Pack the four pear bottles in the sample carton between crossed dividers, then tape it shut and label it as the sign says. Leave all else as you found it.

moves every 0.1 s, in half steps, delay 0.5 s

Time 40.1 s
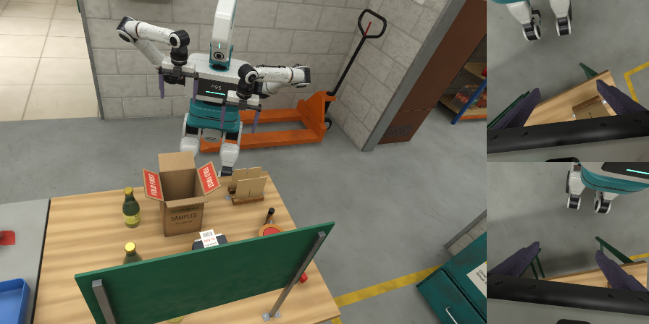C543 R458685537500600500600500497128e399633580 L527698514500600500600500497128e589644554

hold
R500496500 L500496500
R500488500e500488500 L500488500e500488500
R500478500e500476500 L500478500e500476500
R500468500e500466500 L500468500e500466500
R500460500e500462500 L500460500e500462500
R500452500e503458500 L500450500e497458500
R500452500e503458500 L500452500e497458500
R500458500e500460500 L500458500e500460500
R500462500e500460500 L500462500e500460500
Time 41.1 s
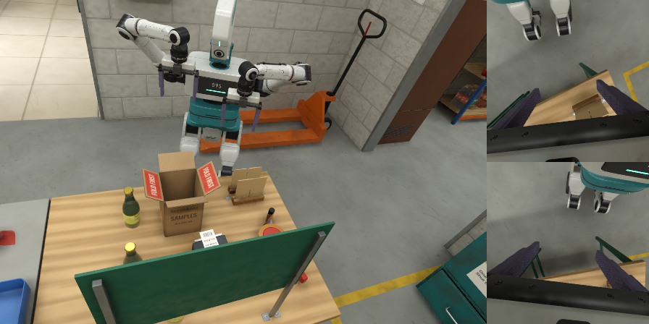C543 R458680537500600500600500497128e399629580 L527693514500600500600500497128e589639554

R500460500e500460500 L500462500e500460500
R500458500e500460500 L500460500e500460500
R500462500e500460500 L500462500e500460500
R500462500e500460500 L500460500e500460500
R500460500e500460500 L500458500e500460500
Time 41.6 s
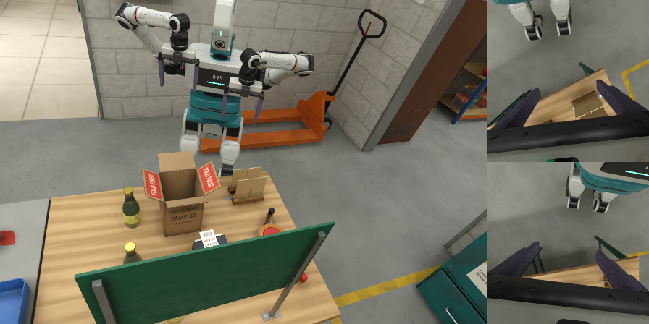C543 R458668537500600500600500497128e399617580 L527681514500600500600500497128e589628554

R500460500e498460499 L500462500e500460500
R500458500e500460500 L500460500e500460500
R500462500e500460500 L500462500e500462500
R500462500e500460500 L500460500e500460500
R500460500e500460500 L500460500e500460500
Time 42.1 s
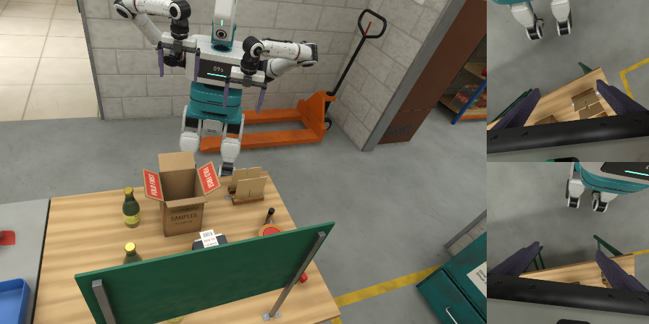C543 R458656537500600500600500497128e399606580 L527669514500600500600500497128e589616554

R500460500e500460500 L500460500e500460500
R500460500e500460500 L500460500e500460500
R500462500e500460500 L500462500e500460500
R500468500e497462500 L500468500e501462498
R500476500e496466499 L500476500e504466498
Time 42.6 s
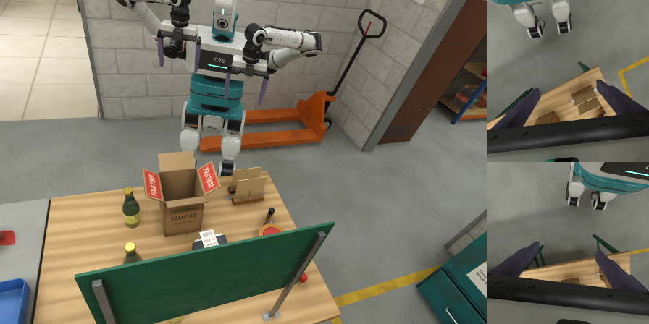C543 R458645537500600500600500497128e399595580 L527658514500600500600500497128e589605554

R500488500e497480500 L500488500
hold
hold
hold
hold
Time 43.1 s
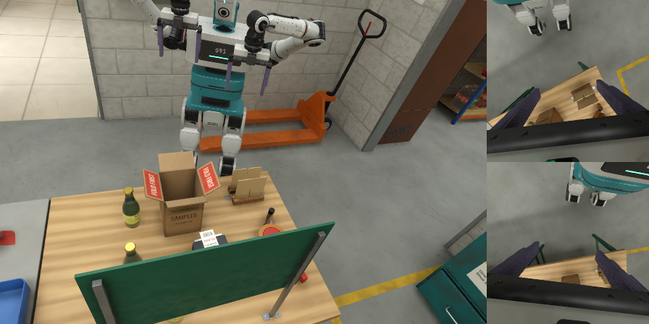C543 R458635537500600500600500497128e399584580 L527649514500600500600500497128e589595554

L500498500
R500498500 B501500498
B504500491
B509500481
B513500471
L497500498 B517499462
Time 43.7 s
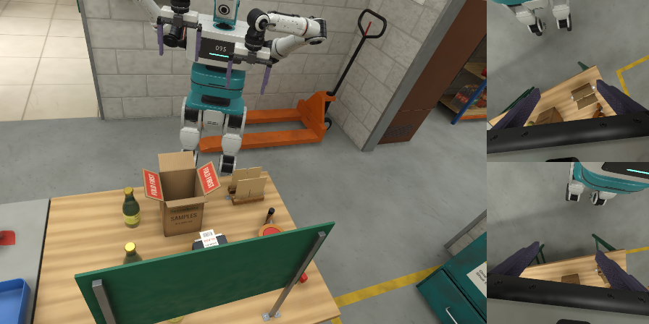C543 R458635537500600500600500497128e399584580 L527648514500600500600500497128e589594554

R497500500 B521499454
B525499446
B528499439
B531498433
L498500499 B533498429
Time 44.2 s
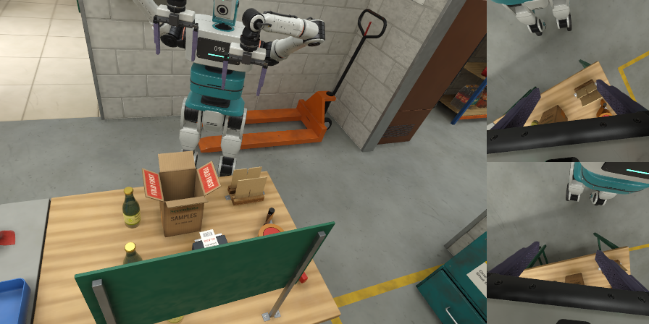C543 R452635536500600500599500490128e395584584 L519648508500600500599500490128e583594541

B534497425
B535497423
R499500502 L499500502 B536497421
B536498421
B535498423
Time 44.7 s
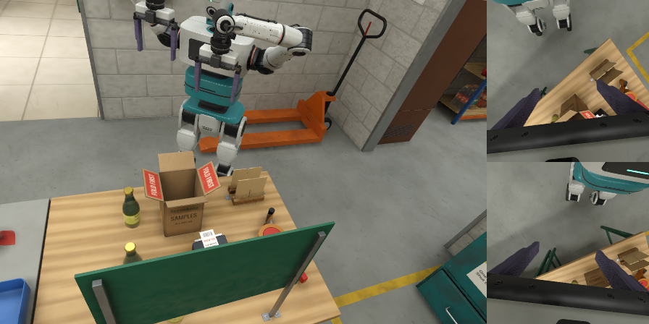C543 R432635534500600500595500467128e387584594 L490648492500600500595500467128e558594508

B534498426
B532498430
B530498434
B528498440
B524499447
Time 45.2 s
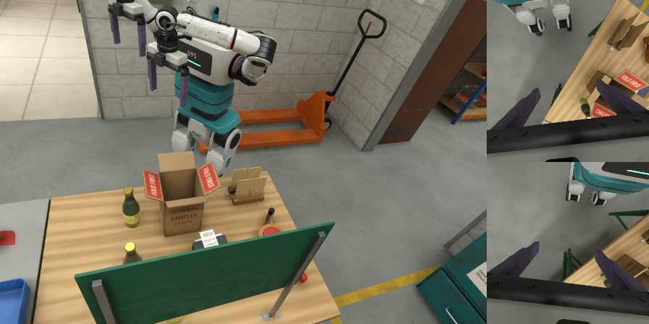C543 R408635538500600500582500443128e381584607 L453648481500600500582500443128e527594481

B520499455
B516499464
L503498500 B513500473
R501500498 B508500483
L502500497 B504500493
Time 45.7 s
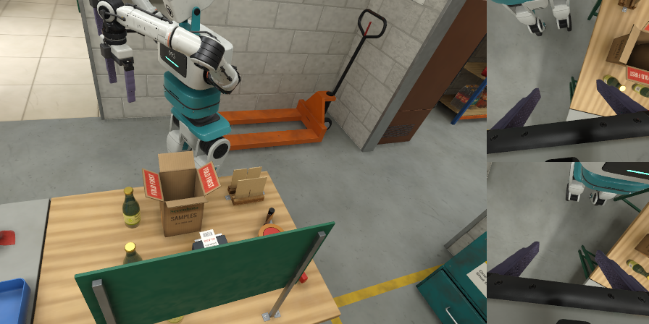C543 R384635549500600500563500422128e378584623 L412648482500600500563500422128e479594460

B502500502
B503500509
R500500497 L500500500 B505500517
B508500524
L501500498 B511500532
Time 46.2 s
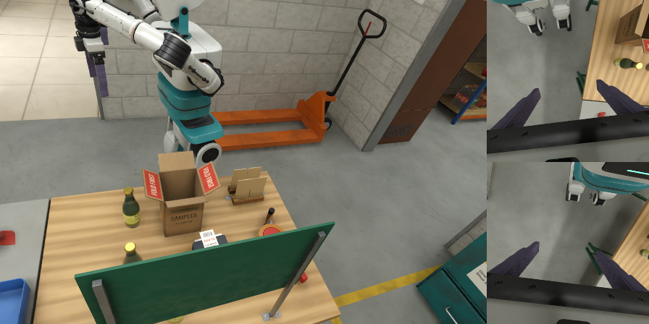C543 R376635554500600500554500416128e378584628 L396648485500600500554500416128e464594456

B514501539
B516501545
R500500497 B518501551
B519501557
L501500498 B521501562
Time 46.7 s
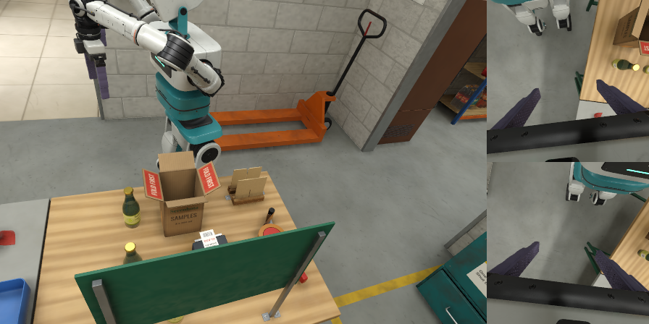C543 R375635547500600500559500419128e371584619 L399648479500600500559500419128e470594454

B523501567
R501500498 B524502571
B525502575
B526502578
B527502579
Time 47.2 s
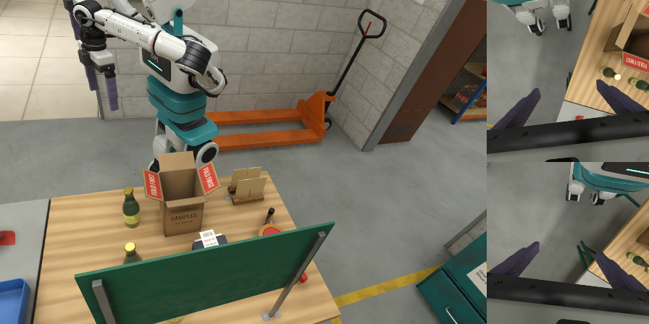C543 R374635523500600500574500432128e355584591 L411648461500600500573500432128e486594450

B527502580
B527502581
B528502582
B528502581
B527502579
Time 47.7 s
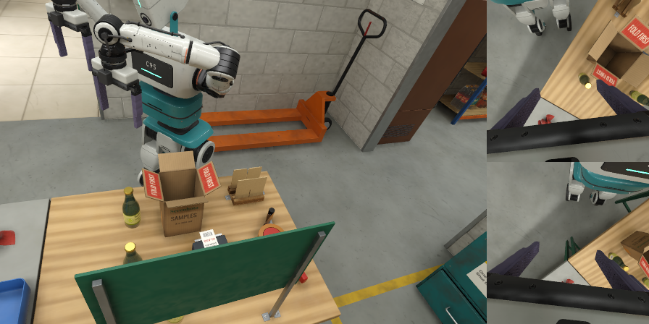C543 R380635489500600500590500456128e343584548 L433648440500600500590500456128e509594451

B526502577
B525502574
B523502570
B522501566
B521501562
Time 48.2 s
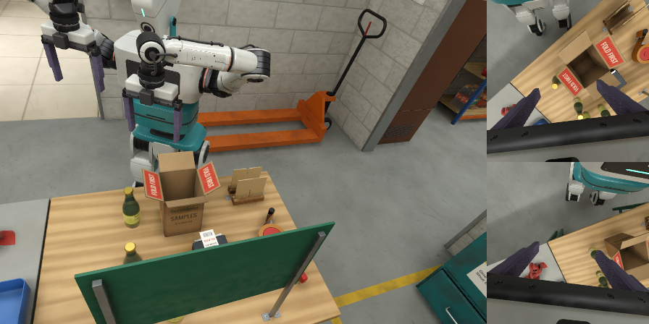C543 R397635455500600500599500486128e344584500 L463648425500600500599500486128e531594458

B519501556
B517501550
B515500544
B513500538
R497500500 L497500500 B510500531
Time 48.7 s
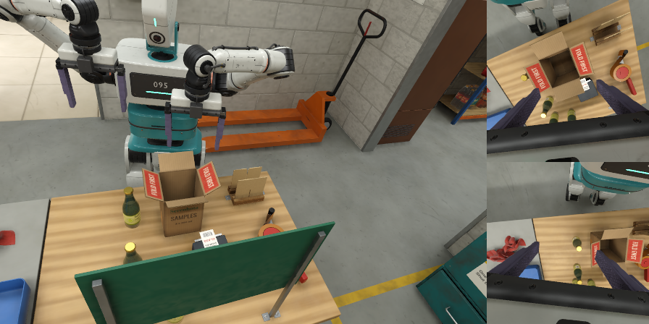C543 R420635431500600500599500513128e356584460 L492648420500600500599500513128e548594471

B508500523
B505500515
R497500500 L498500499 B503500508
hold
hold
